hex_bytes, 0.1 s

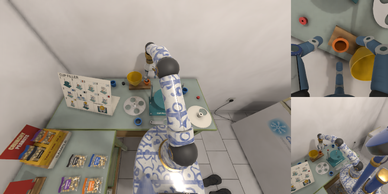R 34 600 631, 0 100 -1, -100 0 -1, 80, tips 0 -48 147, 41 24 147, -41 24 147. Base. Camera 757, 0 82 57, 100 0 0

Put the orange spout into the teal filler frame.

7B58338768008008006FA800800800800800800800800800800800800
